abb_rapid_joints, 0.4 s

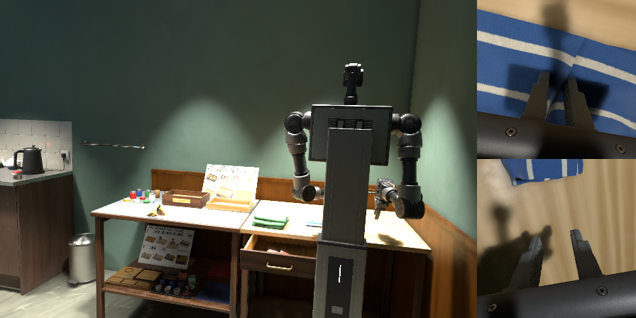R joints -18 5 -16 124 13 -82 -89, 355 -196 912, 37 9 -92, 93 3 38, 33. L joints 6 -5 -44 81 39 -81 6, 409 34 815, 16 0 -99, 1 -100 0, 18. Torso joints 939. Base. Camera -1644 58 1423, 95 28 -12, 28 -96 3
T_ROB_R: MoveAbsJ [-18.4,4.7,-15.7,123.6,12.7,-82.0,-89.3], vmax, fine, tool0;
T_ROB_R: g_MoveTo 33.4;
T_ROB_L: MoveAbsJ [6.5,-5.4,-44.4,81.0,39.5,-80.9,5.7], vmax, fine, tool0;
T_ROB_L: g_MoveTo 18.4;
Set_torso [939.1];
Set_base [0.0,0.0,0.0];

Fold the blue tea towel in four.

T_ROB_R: MoveAbsJ [-18.2,4.8,-15.7,123.5,12.7,-82.1,-89.2], vmax, fine, tool0;
T_ROB_L: MoveAbsJ [6.6,-5.4,-44.7,80.3,39.5,-80.6,5.9], vmax, fine, tool0;
T_ROB_L: g_MoveTo 11.4;
